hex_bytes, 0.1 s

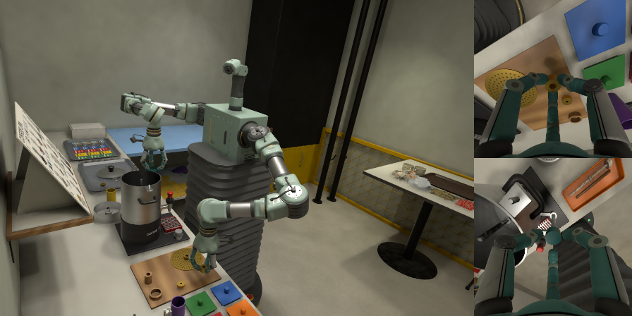R -310 534 1187, 0 100 -1, 57 1 82, 37, tips 0 -27 147, 23 13 147, -23 13 147. L -29 752 846, 0 100 0, 64 0 -76, 19, tips 0 17 146, 15 -9 146, -16 -10 146. Base. Camera 1573, 4 35 94, 99 -12 0

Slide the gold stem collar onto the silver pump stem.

800801834800800800BD5800800800800800800800800800800800800800800800F918007F47F8800800800800800800800800800
